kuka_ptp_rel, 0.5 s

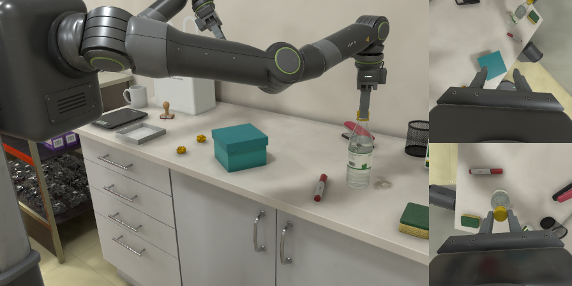R joints 56 50 37 32 -103 -130, 601 -602 220, 1 0 -100, 97 26 0, 31. L joints 82 -13 46 40 -103 162, 622 -171 369, -5 -54 -84, -88 -38 30, 58. Torso joints 862. Camera -450 -821 571, 77 51 -39, 53 -84 -5

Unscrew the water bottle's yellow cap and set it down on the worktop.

R: PTP_REL {A1 0.35, A2 0.74, A3 2.42, A4 0.26, A5 -2.27, A6 -23.29}
R: GRIP(23.9)
L: PTP_REL {A1 -0.41, A2 0.00, A3 0.98, A4 -0.06, A5 -0.48, A6 0.27}
